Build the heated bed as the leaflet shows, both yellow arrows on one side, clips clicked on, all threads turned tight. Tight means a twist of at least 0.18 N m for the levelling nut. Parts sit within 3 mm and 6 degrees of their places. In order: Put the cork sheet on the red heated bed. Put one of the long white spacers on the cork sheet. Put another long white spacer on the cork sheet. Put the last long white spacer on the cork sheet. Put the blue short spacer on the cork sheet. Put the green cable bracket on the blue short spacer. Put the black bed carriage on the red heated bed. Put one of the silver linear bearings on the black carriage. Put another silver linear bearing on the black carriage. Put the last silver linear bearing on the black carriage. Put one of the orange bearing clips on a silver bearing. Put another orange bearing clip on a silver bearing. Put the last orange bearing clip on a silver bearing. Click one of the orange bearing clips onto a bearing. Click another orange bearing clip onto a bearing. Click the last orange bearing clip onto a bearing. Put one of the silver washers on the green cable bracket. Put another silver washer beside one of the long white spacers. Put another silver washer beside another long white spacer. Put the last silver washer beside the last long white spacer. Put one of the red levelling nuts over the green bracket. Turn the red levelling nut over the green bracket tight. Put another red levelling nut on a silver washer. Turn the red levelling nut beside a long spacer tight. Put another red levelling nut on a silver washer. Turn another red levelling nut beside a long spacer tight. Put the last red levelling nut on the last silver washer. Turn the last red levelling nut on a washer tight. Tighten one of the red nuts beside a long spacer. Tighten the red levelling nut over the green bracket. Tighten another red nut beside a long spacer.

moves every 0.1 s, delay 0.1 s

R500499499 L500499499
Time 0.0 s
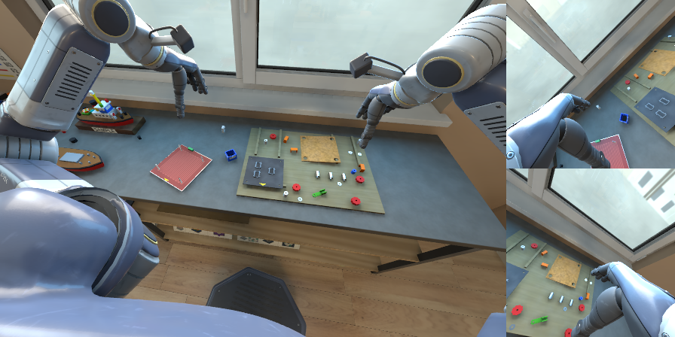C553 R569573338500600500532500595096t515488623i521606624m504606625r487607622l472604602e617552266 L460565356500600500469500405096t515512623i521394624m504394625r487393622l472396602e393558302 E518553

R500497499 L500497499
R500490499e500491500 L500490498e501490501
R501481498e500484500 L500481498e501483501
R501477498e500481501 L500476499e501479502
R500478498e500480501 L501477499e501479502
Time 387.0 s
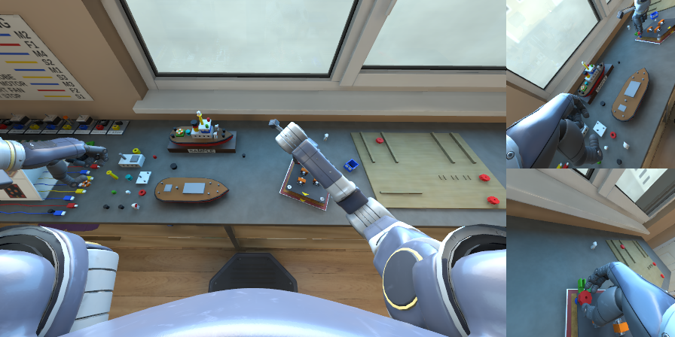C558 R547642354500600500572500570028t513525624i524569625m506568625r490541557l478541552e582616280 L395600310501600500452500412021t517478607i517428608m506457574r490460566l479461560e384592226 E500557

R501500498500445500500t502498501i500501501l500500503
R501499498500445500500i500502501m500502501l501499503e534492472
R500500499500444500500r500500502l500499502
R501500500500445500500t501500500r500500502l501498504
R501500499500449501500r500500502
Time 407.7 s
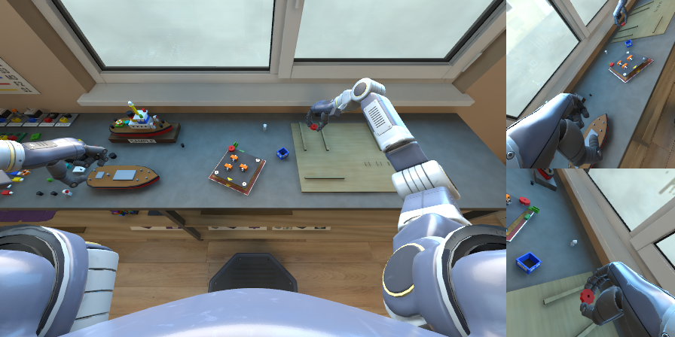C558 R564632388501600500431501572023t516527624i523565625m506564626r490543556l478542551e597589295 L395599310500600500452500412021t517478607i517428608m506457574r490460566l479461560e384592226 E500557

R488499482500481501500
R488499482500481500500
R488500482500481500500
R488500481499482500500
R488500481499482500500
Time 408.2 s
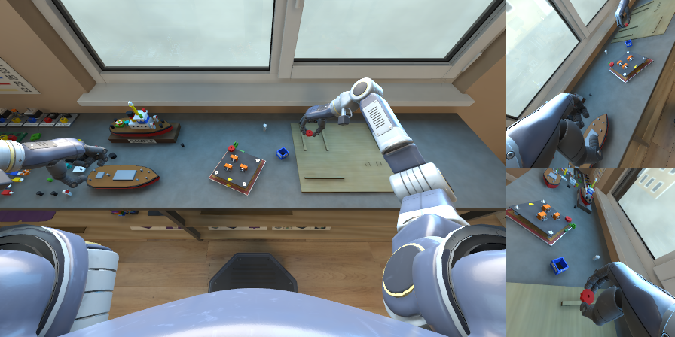C558 R556632377500600500409500540023t516527624i523565625m506564626r490543556l478542551e596591295 L395600310500600500452500412021t517478607i517428608m506457574r490460566l479461560e384592226 E500557

R488499482500481500500
R488499482500481501500t499511498
R488499482500481501500e498497504
R488500482500481500500e498495505
R488499482500482499500
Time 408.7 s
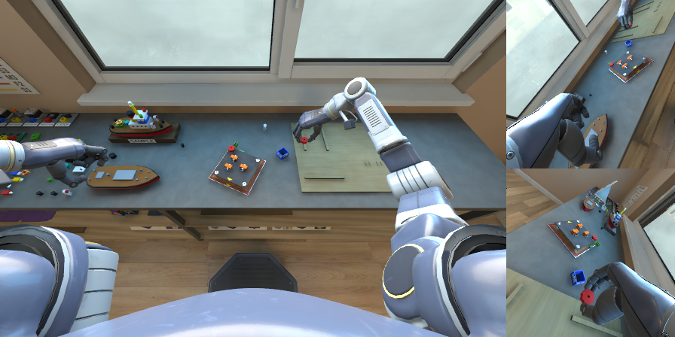C558 R550632368500600500400500505023t515526625i523565625m506564626r490543556l478542551e595590296 L395599310500600500452500412021t517478607i517428608m506457574r490460566l479461560e384592226 E500557

R488499481499482500500
R488500481499481500500
R488500482500481500500
R489500483500482500500
R489500483500482500500
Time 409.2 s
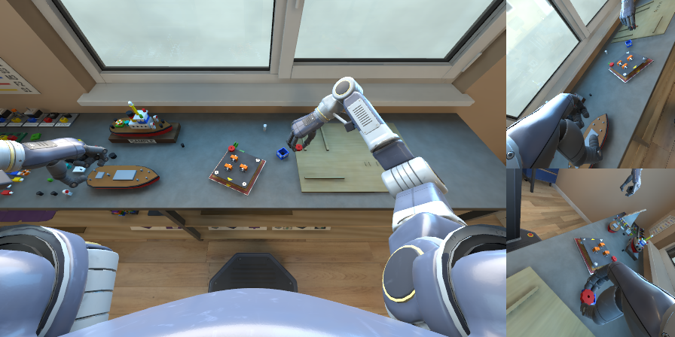C558 R543632358500600500404500470023t515526625i523565625m506564626r490543556l478542551e592590299 L395600310500600500452500412021t517478607i517428608m506457574r490460566l479461560e384592226 E500557

R490499484500481500500
R492499486499481500500
R493499488499481500500
R493500489500482500500t501512497e492493509
R494499491500482501500e492492509
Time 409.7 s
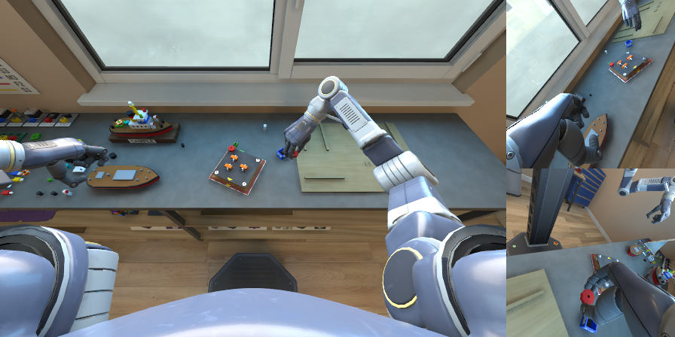C558 R538632351500600500421500439023t515526625i523565625m506564626r490543556l478542551e588589302 L395600310501600500452500412021t517478607i517428608m506457574r490460566l479461560e384592226 E500557

R496499492500481500500
R497500494500481500500
R498500496500483500500e491489510
R499499497500490500500
R500499498
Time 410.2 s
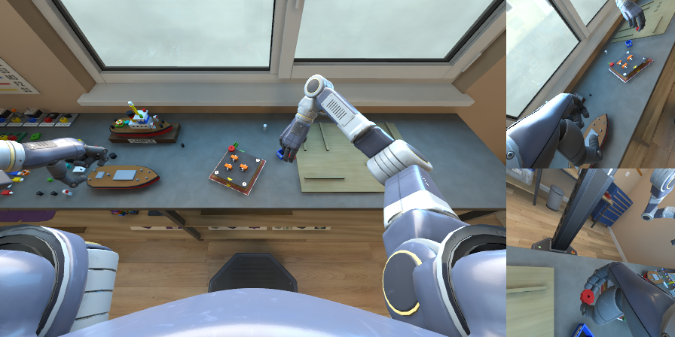C558 R536632349500600500442500418023t515527625i523565625m506564626r490543556l478542551e584585306 L395600310501600500452500412021t517478607i517428608m506457574r490460566l479461560e384592226 E500557

hold
R502500499500500500500
hold
B500501500
B499506500
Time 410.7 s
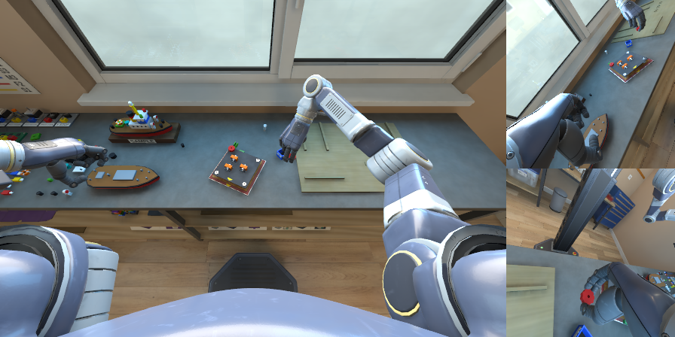C558 R536632349500600500444500417023t515527625i523565625m506564626r490543556l478542551e584584307 L395600310500600500452500412021t517478607i517428608m506457574r490460566l479461560e384592226 E500557

R500499499 B498515500
B497527500
B496537500
B495546500
B495553501
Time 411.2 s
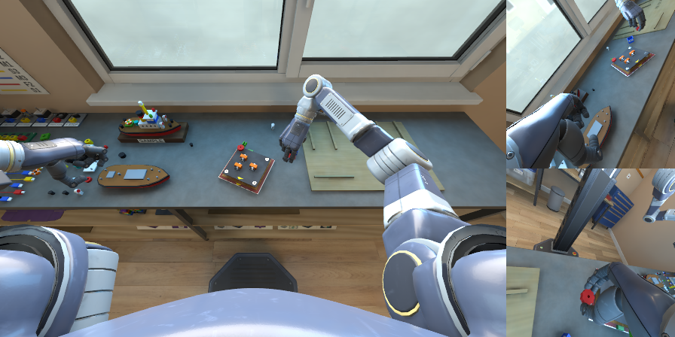C558 R536632349500600500443500418023t515527625i523565625m506564626r490543556l478542551e585584307 L394599310500600500452500412021t517478607i517428608m506457574r490460566l479461560e385592226 E500557

B494558501
B493561500
B493561500
B494560501
B494557501
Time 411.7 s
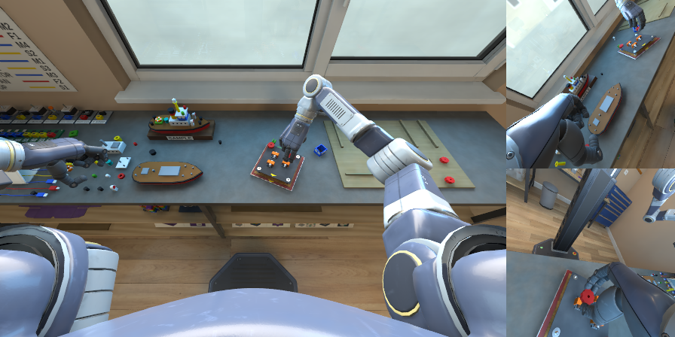C558 R536632349500600500443500418023t515527625i523565625m506564626r490543556l478542551e587584307 L395600310501600500452500412021t517478607i517428608m506457574r490460566l479461560e387592226 E500557

B494551500
B495544500
B496535500
B497525500
B498514500
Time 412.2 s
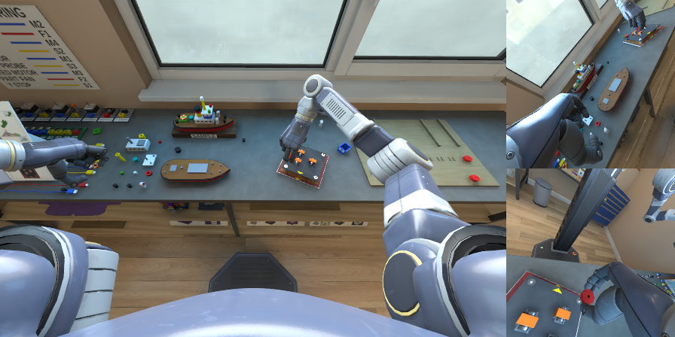C558 R537632349500600500443500418023t515527625i523565625m506564626r490543556l478542551e586584307 L395600310501600500452500412021t517478607i517428608m506457574r490460566l479461560e386592226 E500557

hold
hold
hold
hold
hold
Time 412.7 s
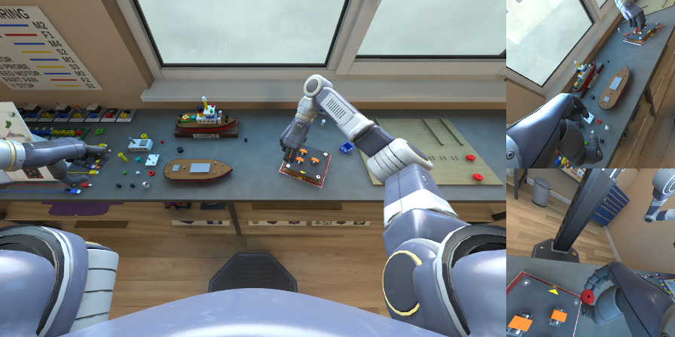C558 R536632349500600500443500418023t515527625i523565625m506564626r490543556l478542551e583584307 L395599310500600500452500412021t517478607i517428608m506457574r490460566l479461560e383592226 E500557

hold
hold
hold
R502506499
R501512499
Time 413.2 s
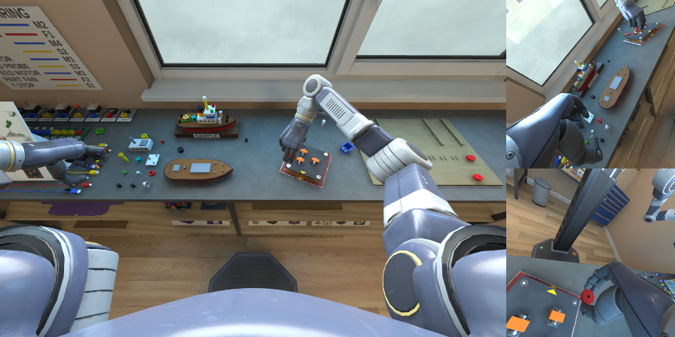C558 R536632349500600500443500418023t515527625i523565625m506564626r490543556l478542551e583584307 L395600310501600500452500412021t517478607i517428608m506457574r490460566l479461560e384592226 E500557

R500513499t502512496m500494498
R500510499
R501506499
hold
hold
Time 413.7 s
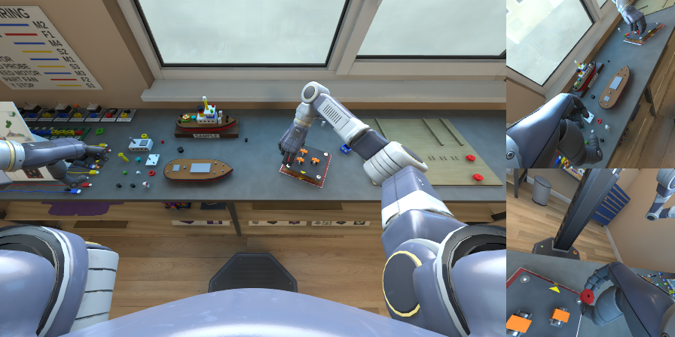C558 R536638349500600500443500418022t516527624i523565625m506564626r490543556l478542551e582587306 L395600310501600500452500412021t517478607i517428608m506457574r490460566l479461560e384592226 E500557

hold
R500503500
R500507500
R500509500t500511498i499494498
R500509500
R500507499500501501500
